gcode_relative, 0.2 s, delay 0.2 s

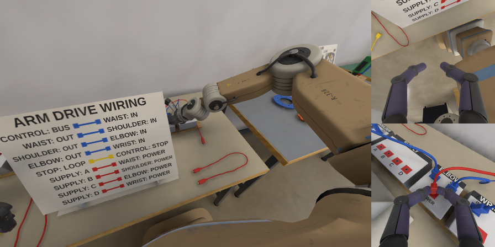R 546 -57 900, 58 48 -65, 65 -76 2, 5, tips 0 -10 144, 0 12 145. L 212 263 1084, -22 3 -98, -30 -95 4, 28, tips 0 23 146, 0 -22 147. Base. Head -18 46. Camera 98 -25 1335, 66 -21 -72, -31 -95 0

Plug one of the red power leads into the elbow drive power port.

T1 G91 G1 X-0.5 Y-1.1 Z-0.1 A0.0 B0.0 C0.0 S0.0
T2 G91 G1 X0.7 Y-0.1 Z-0.2 A0.0 B0.0 C0.0 S28.9
